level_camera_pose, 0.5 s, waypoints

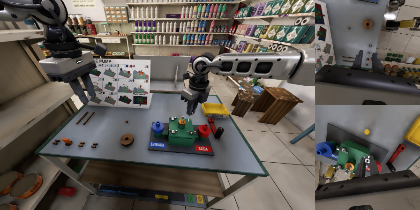R 150 314 354, 0 100 0, 85 1 53, 13. L -223 184 284, 0 100 1, -17 1 -98, 26. Base. Head -3 38. Camera 452, 0 62 79, 100 0 0
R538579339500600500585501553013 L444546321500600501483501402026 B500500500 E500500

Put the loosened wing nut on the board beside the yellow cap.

R543598352500600500600500492000 E500499
